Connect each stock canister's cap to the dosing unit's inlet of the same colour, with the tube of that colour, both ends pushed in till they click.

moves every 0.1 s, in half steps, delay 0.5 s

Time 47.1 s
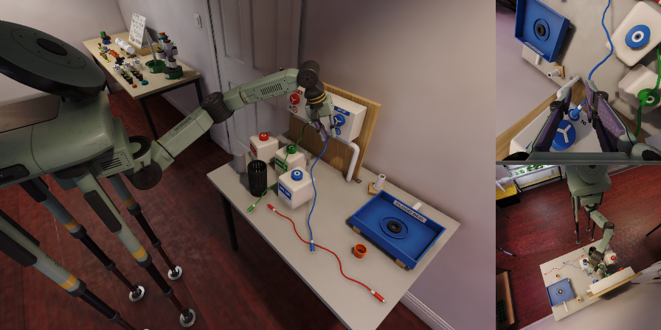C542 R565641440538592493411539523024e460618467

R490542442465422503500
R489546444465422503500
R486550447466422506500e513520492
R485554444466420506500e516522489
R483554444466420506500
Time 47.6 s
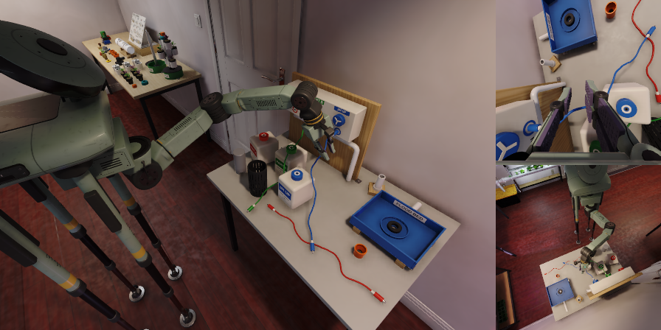C542 R561650424541591496422533447024e460620468

R481552443468422508500
R481552443467422512500
R479548443468424515500
R476546444469424517500
R475542443470424522500
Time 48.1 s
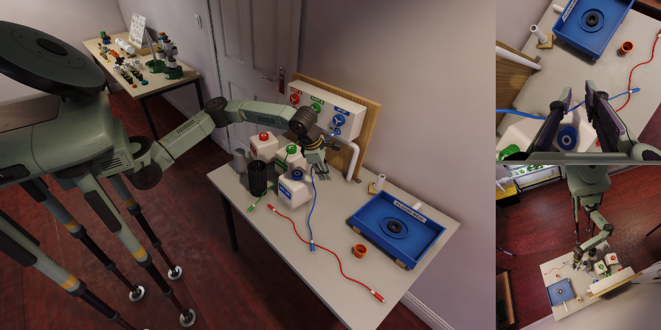C542 R558663409540592498478508403024e463624465

R475538443471426524500
R475536443472424527507
R474536445474424529500
R474536445477424532513
R475540443479424533500
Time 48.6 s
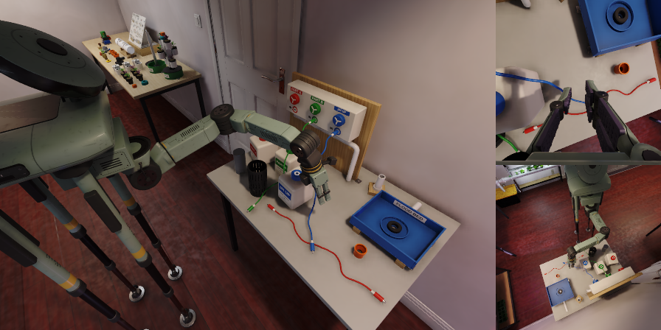C542 R552676394528596496547482414024e469629458

R479546449484432529508
R482556458490444524500
R489560471494460517510
R494552487
R499540497
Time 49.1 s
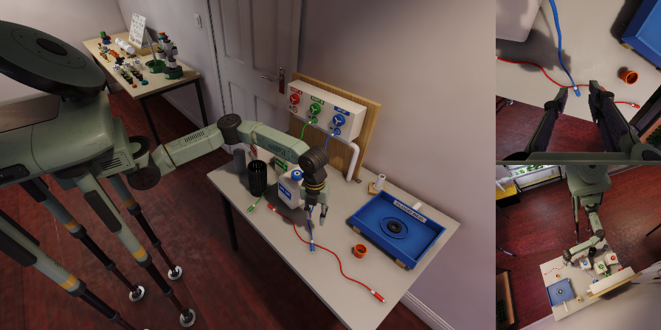C542 R545686379507599486594489469037e475635449

R500526500498500499500
R500516500
hold
hold
hold
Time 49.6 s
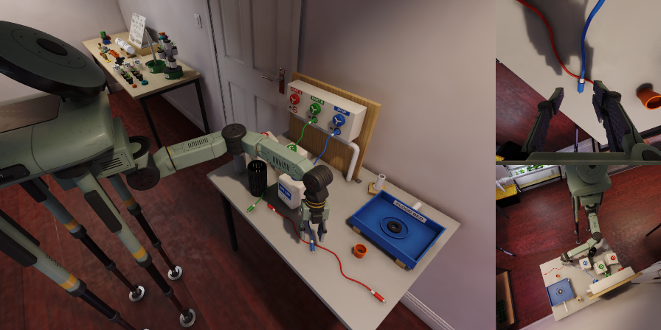C542 R542700373500598483600500499050e477642446

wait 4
R505506497515506499489
R510514495528514499485
R511526493528514499500
R508534496520508498500
R502530501509504499500
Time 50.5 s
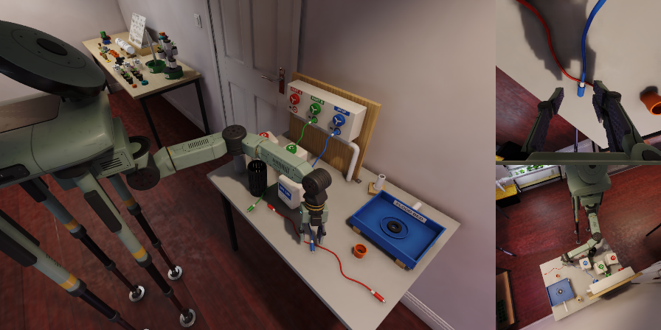C542 R542702373500598482600500499050e477643446

R500522500
R500512500
hold
hold
R500502500500500500490
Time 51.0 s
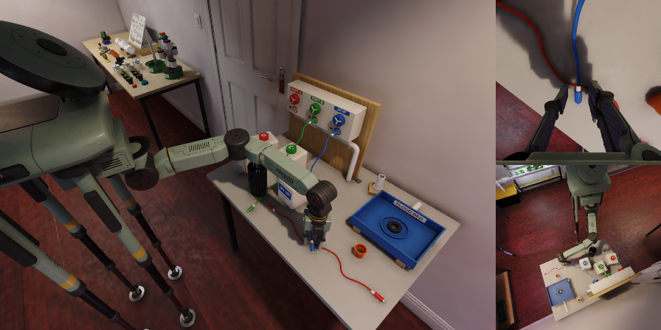C542 R544707372500600500600500490035e480642436

R500502500500500500490
R500502500500500500490
R500502500500500500490
R500502500500500500490
R500502500500500500475
hold
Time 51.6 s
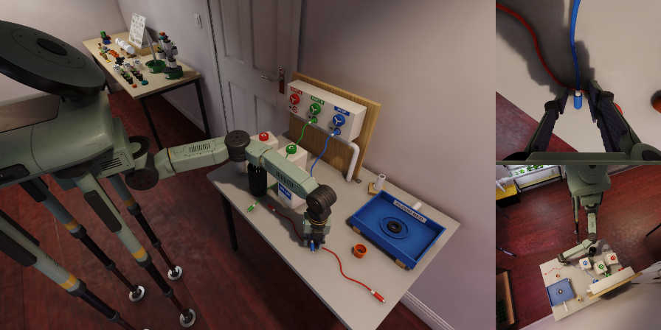C542 R544709372500600500599500490034e480643436

hold
hold
hold
R500478500
R499454502501502498500
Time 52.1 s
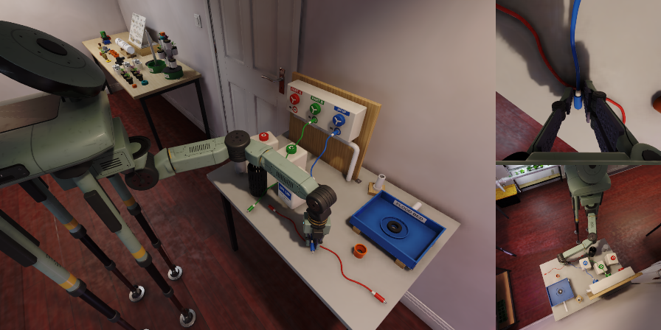C542 R544709372500600500599500490014e480643436

R496432518504512493500
R491424535507524485500
R484426554510536476500
R480430567514546471500
R477432575519550468500
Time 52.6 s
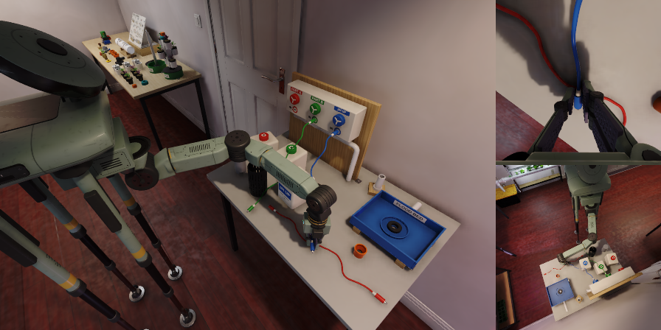C542 R544706372500600500599500489013e480640436

R477432575523550470500
R482428574527548469500
R488430574529544470500e438460568
R496440575531540464500e441490569
R505452582535534459500e437496570
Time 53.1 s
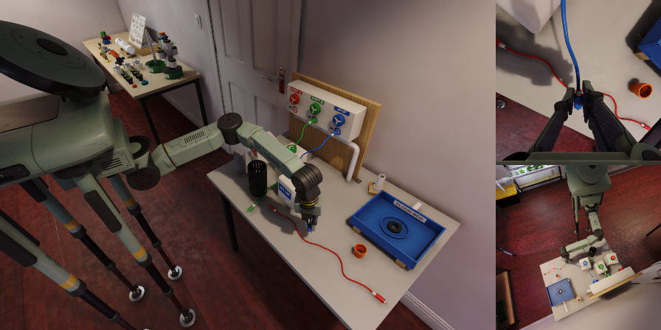C542 R540688384521598506590483460013e471626455

R508460583538526454500e439504564
R508464578540514450500e453514548
R500464570545496452500
R491462560548482457500
R482464553552472464500
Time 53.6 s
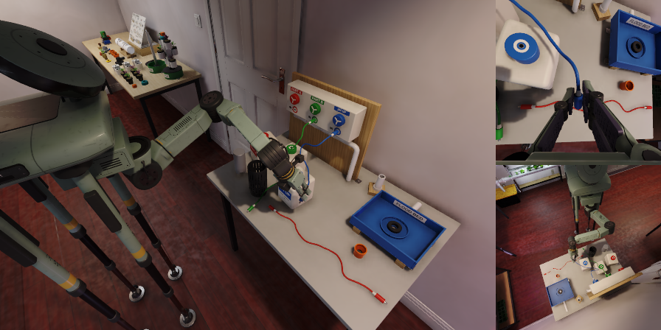C542 R537670404555582514558475423013e454618474

R480474548549468472500
R485496533535476484500
R494518517517488493500
R499522508
R499518502
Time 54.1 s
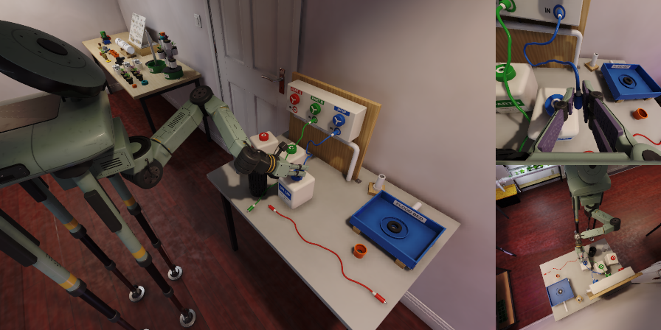C542 R537660423581543540549488413013e448614477

hold
hold
hold
hold
hold
